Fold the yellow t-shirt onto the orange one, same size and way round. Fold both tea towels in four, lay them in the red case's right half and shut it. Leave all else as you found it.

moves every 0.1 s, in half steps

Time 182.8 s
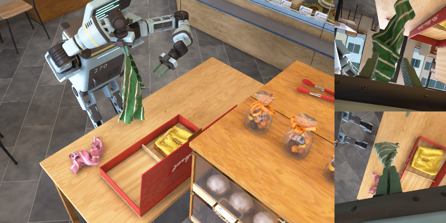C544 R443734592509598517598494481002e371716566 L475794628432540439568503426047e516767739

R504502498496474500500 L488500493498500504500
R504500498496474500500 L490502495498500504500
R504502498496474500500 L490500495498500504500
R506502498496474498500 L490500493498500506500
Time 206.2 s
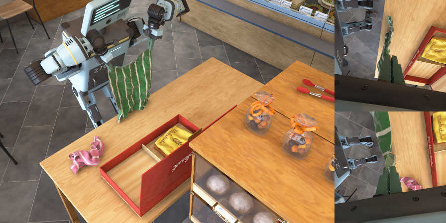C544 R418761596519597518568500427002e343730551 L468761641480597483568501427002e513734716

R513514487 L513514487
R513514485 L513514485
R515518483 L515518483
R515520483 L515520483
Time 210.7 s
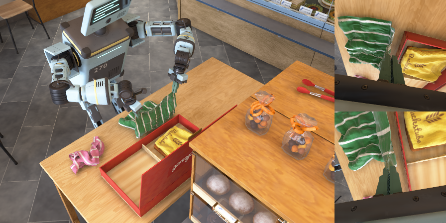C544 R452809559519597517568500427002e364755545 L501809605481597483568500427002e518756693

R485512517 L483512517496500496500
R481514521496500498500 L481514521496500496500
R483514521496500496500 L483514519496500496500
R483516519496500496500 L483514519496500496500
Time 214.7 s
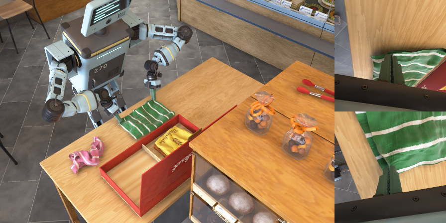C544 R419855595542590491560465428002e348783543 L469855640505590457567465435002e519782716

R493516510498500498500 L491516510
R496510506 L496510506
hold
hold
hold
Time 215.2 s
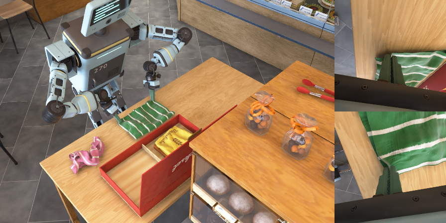C544 R418857596543590491560464429002e348786543 L468857642507590456567463435002e519785716

hold
hold
R500500500500500500507 L500500500500500500507
R500500500500500500513 L500500500500500502513
Re504492498 L498498500502500502500
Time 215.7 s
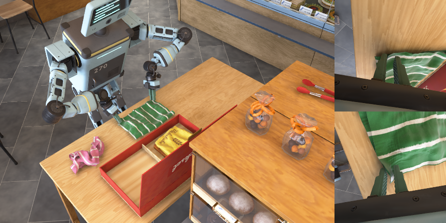C544 R418857596543590491560464429015e348786543 L468857642506590456567464435015e519785716

R500498500502500500500
R500498500 L500498498
R498500502502500502500 L500500500
R494496506504500504500 L496494506504502504500
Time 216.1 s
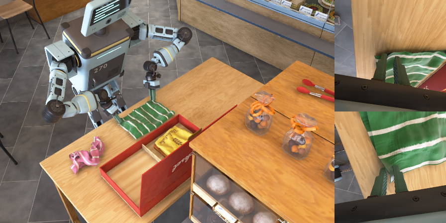C544 R418857596542590492560465428015e349784543 L467857642505590457567465435015e519784716

R491490510508500506500 L489490511508502508500
R489488513510498509500 L487488511510502509500
R489488513509498511500 L487490513512502509500
R487488513511498511500 L487488513511502511500
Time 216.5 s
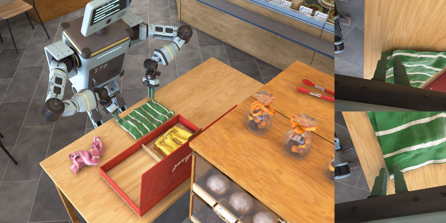C544 R416855599536593499563474427015e349782543 L465855644499593464568475431015e519781716

R489486513511498511503 L489486513511502511504
R494478508511498511500 L491478510512502509500
R496470506511498511506 L496472506511502511506
R496466502511498511500 L498468502511502511500e504464498
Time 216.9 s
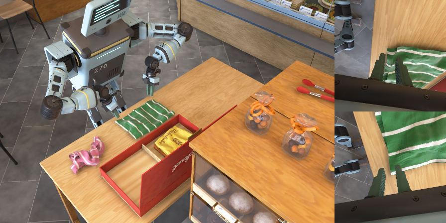C544 R414849601529596507566486426022e348777542 L463849646491595472569486429022e520777716

R498466502509496511503 L498466502511500511503
R504470498504486508500 L498470498510488507500
R510476497498474504503e518466501 L500476492508474502504
R514478493496468504500 L501478488508468502500
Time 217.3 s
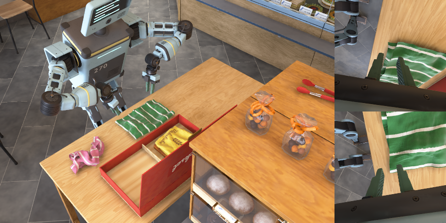C544 R415843600523597512576490436028e349770542 L463843645489597477577493437029e520772714

R514478493494466504503 L501478488508468502503
R514476493494466504500 L501478490508466500500
R514476493494466504504 L501478490508466500503
R515478491494466504500 L501478490508468500500
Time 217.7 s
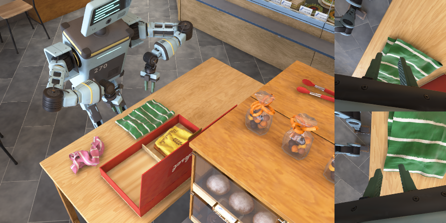C544 R418838599517598512590490457035e353764542 L463838643494598480591497458035e520770708

R515478491494466504503 L501478490508468502503
R514478493494466504500e520472505 L501478490508466502500e497480474
R514476493494468502503 L501478490506466500503
R512476493494468504500 L501478490506468500500
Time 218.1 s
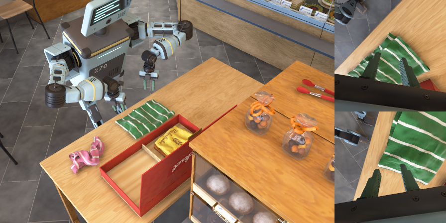C544 R421833597512599511598490482041e357758543 L463833641497599484598500482041e520766703

R515478491494466504503 L499478490508468502503
R515478491494466504500 L501478490508466502500
R515476491492468504503 L501478490508466500503
R514476493494468502500 L499478490508468500500
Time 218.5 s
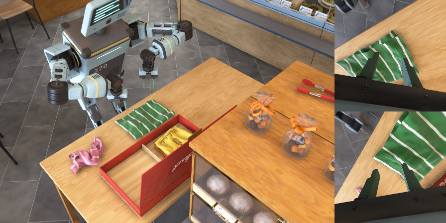C544 R424828595507599508599493507047e361755544 L463828639500599489600501508047e519764698

R514478493494466502503 L499476490508468502503
R513478491494466504500e516480507 L501478490506468502500
R515476491494468504503e518476509 L501478490506468500503
R515478491494468504500 L499478490508466500500
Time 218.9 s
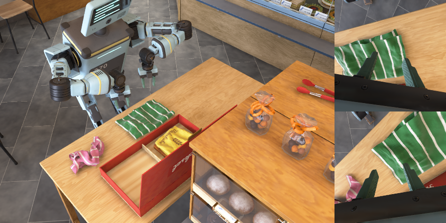C544 R427823593503600505595496532053e365751546 L463823637501600494595501532053e518761694

R517478491494466504503 L499476490508466502503
R515478491494466504500 L499476490508468502500
R512478493494470504500 L500480492508470500500e493478484
R508486494496482502500 L498488494504480500500
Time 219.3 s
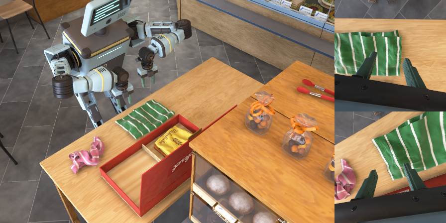C544 R430819592500600500585500553056e368748548 L463818635500600500585500553056e517757690

R504496498498494500500
L500500500
R500500500
R502502498500500500500 L500502498
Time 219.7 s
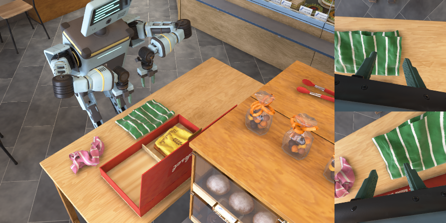C544 R431818591500600500584500554056e369748548 L463818634500600500584500554056e517756690

R520514495502496502500 L493514490496498498500
R540528494506494504500 L485528481492494494500
R550536493506494504500 L481534477488492491500
R552536493506494504500 L479534475488494491500
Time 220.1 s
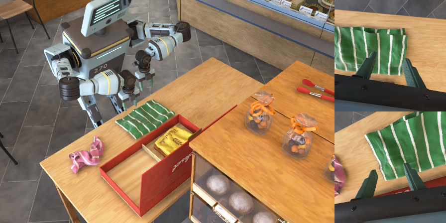C544 R439824590497600503582500557056e375752549 L459824630505600493582499558056e516758685

R550534493506492504500 L479534475488494491500
R548532493506492504500 L481534475488492491500
R550534493506494504500 L481534475488492493500
R550534495506494504500 L481534475490494493500
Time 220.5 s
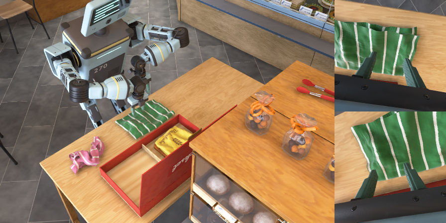C544 R450832589493599508579501562056e385759552 L455832625512598486579500562056e513762676

R550534495506492504500 L481534477488494491500
R550534493506492502500e545526526 L479534477488494491500e478516459
R546534495506494502500 L481534477488494491500e476516459
R540534498506494504500 L483534479490492493500
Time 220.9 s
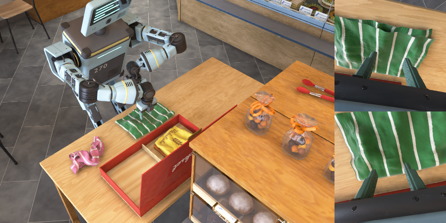C544 R461839588489599512575500566056e394765558 L451839620519596479576499565056e508766667

R532536502 L485536483494496496500
R526534505 L485534483
R517536511 L485536487
R513536513 L487536489
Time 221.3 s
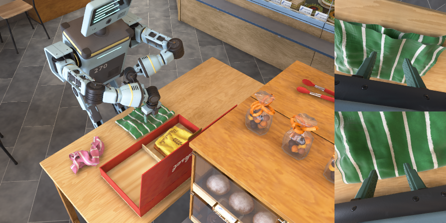C544 R466847589488598513575500567056e400772563 L448847616521595477575499566056e504772662

R511536511 L489534489
R510532509 L490532491
R506528506 L492530494e489514489
R504524504 L494526496
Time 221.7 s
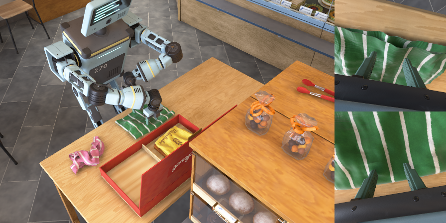C544 R467853591488598513575500566056e403776565 L446854615521595477575500566056e502777659

R502522502 L498522498
R500520502 L500518500
R500510500 L500510502
R500504500
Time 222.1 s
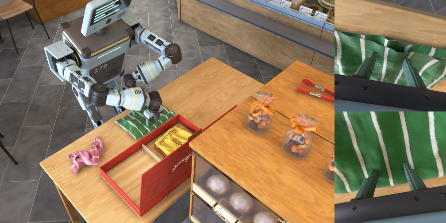C544 R468857591488598513575500567056e403778566 L446857615521595477575500566056e501779659

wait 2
R500502500
R500504500 L500502498500498500500
R500506500 L500506498
R498508500 L500506498
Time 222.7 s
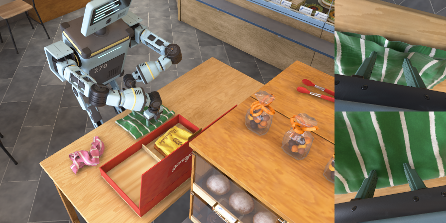C544 R468858591488598513575500566056e403779566 L446858614521595477574500567056e501780658

R498508502 L502506498
R498508502 L502506498
R500508502 L502506498
R500508500 L502506498
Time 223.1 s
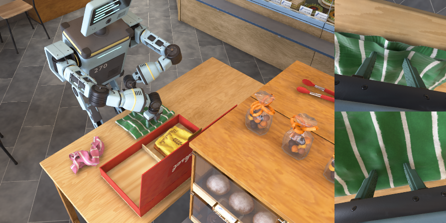C544 R467859592488598513575500566056e403780567 L446859614521595477574500567056e501781659

R500508500 L502506500
R498510500 L500506500
R498510500500500500493 L500506498500500500493
R498508500 L502508498
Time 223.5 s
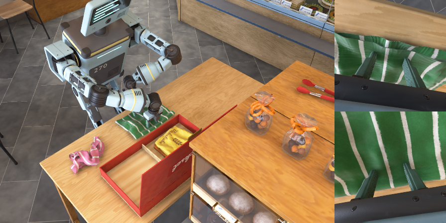C544 R467860592489599513575500566055e403780566 L447859614521595477574500567051e501781659

hold
hold
R498508500500500502492 L502506500500500500493
hold
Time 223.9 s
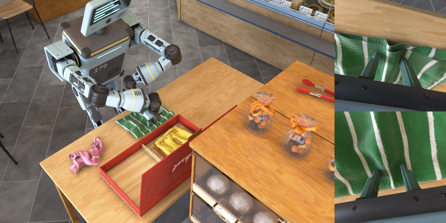C544 R467860592489599513575499566042e403780566 L447859614521595477574499567043e501781659

hold
R498506498
R498506498498500502493 L500506500500500500492
hold
hold
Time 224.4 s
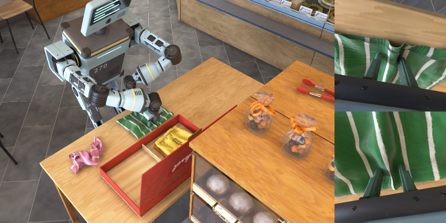C544 R467860592489599513575500566035e403780567 L447859614521595477574499567035e501781658

R498508500 L500508500
R498508500500500500493 L500508500502500502493
L500506500
hold
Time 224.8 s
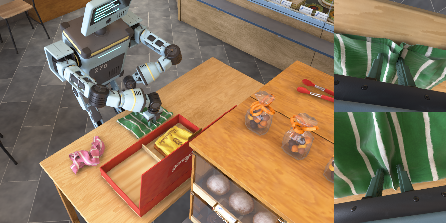C544 R467860592489599513575499566028e403780566 L447859614521595477575500567028e501781659

hold
R498508498500500502492 L502508500500500500492
hold
R498508498500500502492 L500506500500500500492
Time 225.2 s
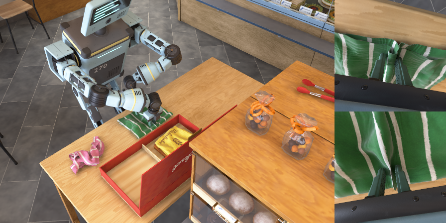C544 R467860592489599513575500566016e403780567 L447859614521595477575500567016e501781659

hold
R498508498500500502493 L500508500500500500494
hold
R500508500500500500500 L502506500502500500493
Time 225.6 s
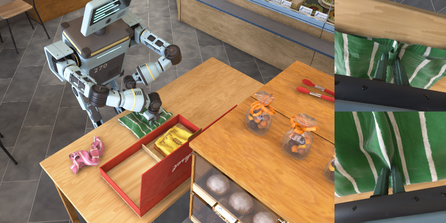C544 R467860592488598513575500567009e403780567 L447859614521595477574500567012e501781659

L502506500502500500493
L500508500500500500494
hold
hold
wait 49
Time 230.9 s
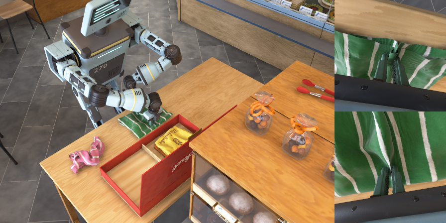C544 R467860592489599513575500567009e403780567 L447859614521595477574500567012e501781659

R498506500 L502504500502500502500
R498502498500498500500 L502500502
R500500498 L502498500
R500498498500498502495 L500496500500498500500
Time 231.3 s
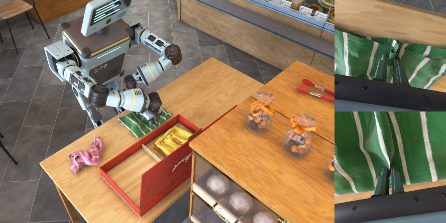C544 R467860592488599513574500567007e403780566 L447859614520595478574500567012e501781659

R500494500 L500494500
R500490500500498500500 L500492500
R500484500 L500484500
R500478500 L500476500
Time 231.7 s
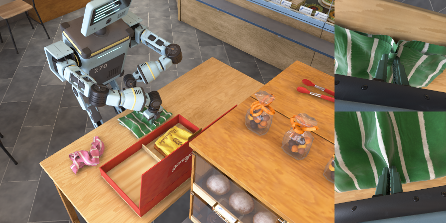C544 R467857592488599512573501568004e403779566 L447857614521595478574500567012e502780659

R500474500 L500474500
R500474500 L502474500
R500472500 L500474500
R500472502 L500472500
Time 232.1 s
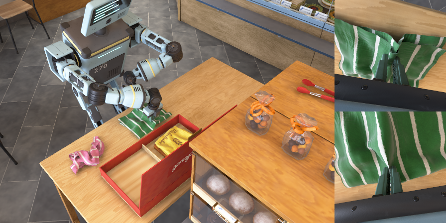C544 R467851592488599512573501568004e402775565 L447850614521595478574500567012e502777660

R500466500 L500466500
R500458500 L502458500e502468500
R500454500 L500456498
R500454500 L500454498
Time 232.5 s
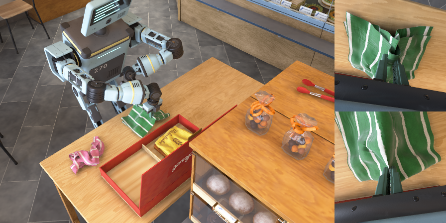C544 R467841592488599512573500568004e402770564 L447841614521595478574500568012e503771660

R500456500502500500500 L500454500
R500456500 L502456500
R500454500 L502456500
R500454500 L500454498
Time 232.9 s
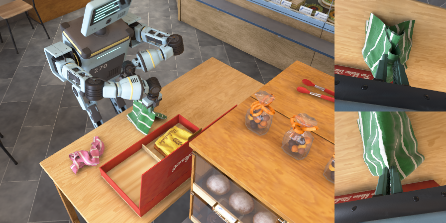C544 R467831591488598513573500568004e401765563 L447831614520595478574500567012e504765661

R500454500 L500454498e498466502
R500454500 L502456500
R500456500 L500456500
R500456500500502502500 L502456500
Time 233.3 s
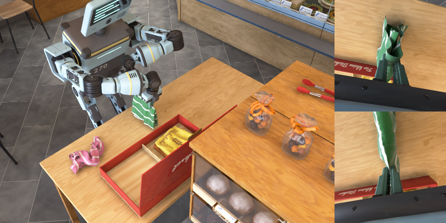C544 R467822592488598513573500568004e400760563 L447821614520595478574500568012e504759662

R496460496500510500500 L504460498500508500500
R492464492500516500500e486472493 L508464500500516500500
R493466490500520500500 L508466502500520500500
R492466492500520500500 L510466501500520500500
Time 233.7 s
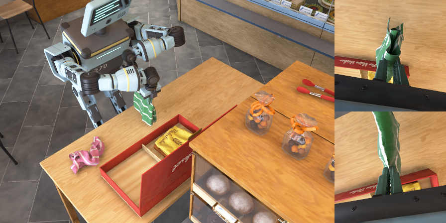C544 R466813590489598514581500559004e398755562 L449813614518595476581500559012e506754666

R493466490500520500500 L510466501500520500500
R491468489500520500500 L510468501500520500500
R491474489500524500500 L510474501500522500500
R488482491500526500500 L512482499500526500500
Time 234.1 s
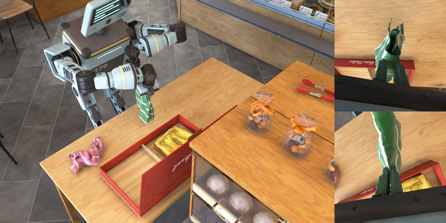C544 R464807587492598515589500545004e394751560 L451807614513595473589500545012e508752671

R488486491500526500500 L514486499500526500500
R489486489500526500500 L514488499498526500500
R487486489500526500500 L514486497498526500500e513496527
R486486491500528500500 L514486497500526500500
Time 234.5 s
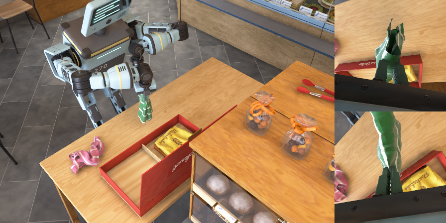C544 R461804585495599517596500526004e389749557 L454804614508595471597500526012e511752677

R487486489500528500500 L514486499500526500500
R489484489502526500500 L512486499500528500500
R486488493502528500500 L514488497500528500500
R484490495500530500500e478480493 L516492493498530500500
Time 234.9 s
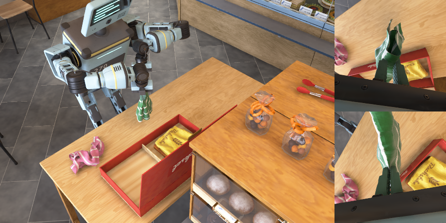C544 R458801584499598518600500505004e385747555 L457801613501595470600500505012e514753681

R484492495500532502500e476482493 L517492491498530500500
R486492497500532500500 L516492493500530500500
R484494497500532500500 L516492493500532500500
R484492495500530500500 L517492491500532500500
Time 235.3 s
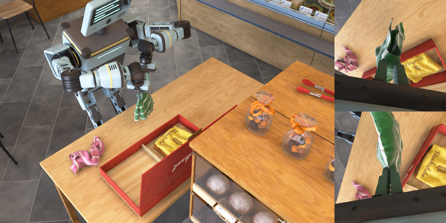C544 R455800583503598518598501482004e379744553 L461799611494595470598501481012e515755685

R484490495500530500500 L519492491498530500500
R486490497500530500500 L516492493498530500500
R486494499500530500500 L515494491500530500500
R486500501500528500500 L513500489500528500500
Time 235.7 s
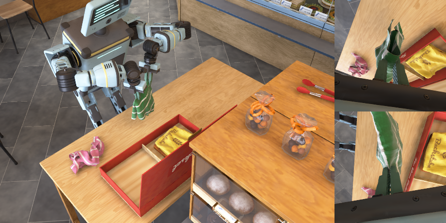C544 R451798582507598517592501460004e374742552 L464798609487595472592501460012e516757687

R488500501500528500500 L513502487500528500500
R488500503500528500500 L513500489500528500500
R488500503500528500500e484484501 L513500491500526498500e500502498
R488500501500528500500 L513500489498526498500e498498496
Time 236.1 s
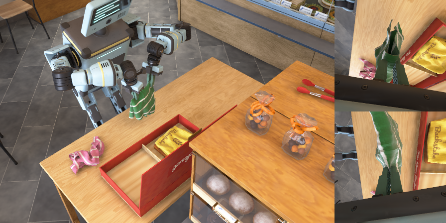C544 R449798583510598515581501442004e370740551 L467798607482595475581500442012e516759687

R490498501500522500500 L509498490498522500500
R494498504500516500500 L506500492500516500500
R494502502500514502500 L504502492500514500500
R494500502500514500500 L504500492500514500500
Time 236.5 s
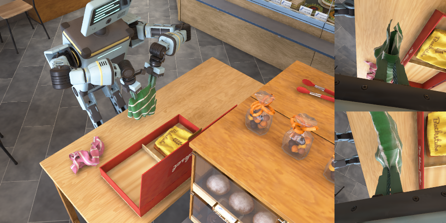C544 R447798583511598513573501432004e368738551 L468798605479595478573500432012e516760686

R494500504500514500500 L504500492500514500500
R496500504500512500500 L504500492500512500500
R498500502500508500500
L502500500500502500500
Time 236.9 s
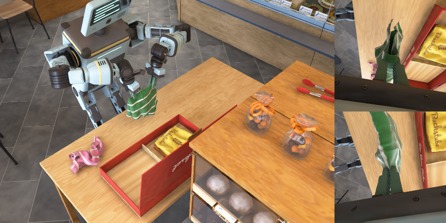C544 R446798584512598513568501427004e367737551 L469798604477595479568500427012e516760684

hold
hold
hold
hold
hold
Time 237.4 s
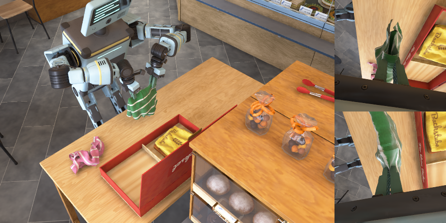C544 R446798584512598513568501427004e367737551 L469798604477595479568500427012e516760684

hold
hold
hold
B501498500
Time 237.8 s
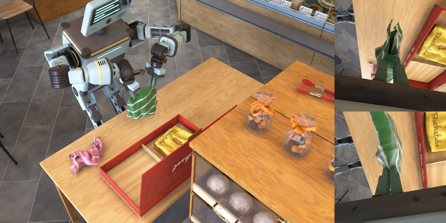C544 R446798584512598513568501427004e367737551 L469798604477595479568500427012e516760684

B503495500
B506490500
B508485500
B510481500
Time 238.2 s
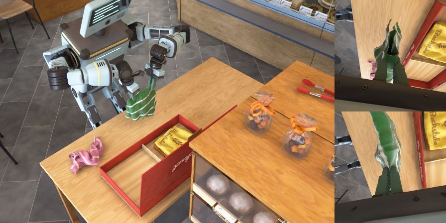C544 R445798580512598512568501427004e366737547 L468798600477595479568500427012e514760680

B513478500
B515474500
B516471500
B518468499
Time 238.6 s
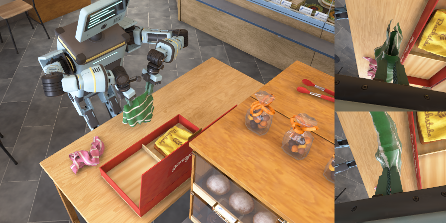C544 R441798568512598512568501427004e362737535 L464798588477595479568500427012e511760668

L498500498 B519466499
B520464500
B521463500
B521463500
